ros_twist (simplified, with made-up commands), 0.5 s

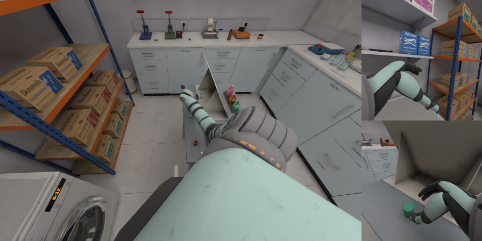R 422 -641 61, 51 -35 -79, -57 -82 0, 44, tips 12 11 104, 20 68 105, 6 67 105. L 284 453 470, 65 -61 -46, -76 -51 -40, 81, tips 13 10 103, 18 -89 104, 3 -89 105. Base. Head -49 51. Camera 44 -57 655, 41 -47 -78, -75 -66 1

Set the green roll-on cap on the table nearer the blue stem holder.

right_twist: {linear: {x: 0.032, y: -0.024, z: -0.054}, angular: {x: 0.02, y: 0.00, z: 0.00}}
right_gripper: {position: 0.032}
right_thumb: {thumb_x: 0.001, thumb_y: 0.012, thumb_z: -0.001}
right_index: {index_x: -0.001, index_y: -0.006, index_z: 0.000}
right_middle: {middle_x: 0.001, middle_y: -0.005, middle_z: -0.001}
left_twist: {linear: {x: 0.001, y: 0.000, z: 0.000}, angular: {x: 0.00, y: 0.00, z: 0.00}}
left_gripper: {position: 0.081}
left_thumb: {thumb_x: 0.000, thumb_y: 0.000, thumb_z: 0.000}
left_index: {index_x: 0.000, index_y: 0.000, index_z: 0.000}
left_middle: {middle_x: 0.000, middle_y: 0.000, middle_z: 0.000}
cmd_vel: {linear: {x: 0.000, y: 0.000}, angular: {z: 0.000}}
head: {pan: 0.00, tilt: 0.00}
